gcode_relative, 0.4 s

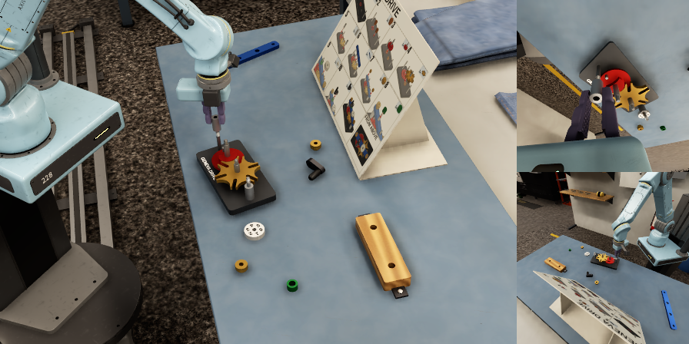R 515 180 110, 1 -1 -100, 91 42 1, 16. Camera 1344 -786 1064, -46 60 -66, 83 56 -7

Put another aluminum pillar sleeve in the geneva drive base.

G91 G1 X1.1 Y0.0 Z-8.4 A0.5 B0.1 C0.0 S0.0
